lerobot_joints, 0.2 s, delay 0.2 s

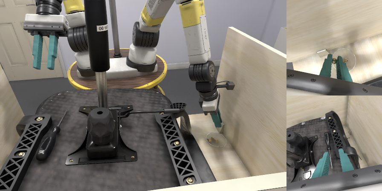R joints 7 -14 11 132 -35 25 34, 522 -202 410, 65 -12 -75, -12 -99 6, 28. L joints 2 35 -22 123 -64 18 100, 496 406 83, 7 39 -92, 86 -49 -14, 14. Camera 1071 21 645, -82 10 -56, 13 99 -2
{"right_j1.pos": 7.2, "right_j2.pos": -13.8, "right_j3.pos": 10.8, "right_j4.pos": 131.6, "right_j5.pos": -34.9, "right_j6.pos": 25.3, "right_j7.pos": 33.7, "right_grip.pos": 25, "left_j1.pos": 2.5, "left_j2.pos": 35.4, "left_j3.pos": -22.3, "left_j4.pos": 123.1, "left_j5.pos": -64.4, "left_j6.pos": 17.5, "left_j7.pos": 100.1, "left_grip.pos": 13}

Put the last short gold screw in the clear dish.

{"right_j1.pos": 7.2, "right_j2.pos": -13.8, "right_j3.pos": 10.7, "right_j4.pos": 131.5, "right_j5.pos": -34.9, "right_j6.pos": 25.3, "right_j7.pos": 33.6, "right_grip.pos": 25, "left_j1.pos": 2.0, "left_j2.pos": 36.1, "left_j3.pos": -22.9, "left_j4.pos": 123.1, "left_j5.pos": -64.9, "left_j6.pos": 16.9, "left_j7.pos": 101.0, "left_grip.pos": 0}
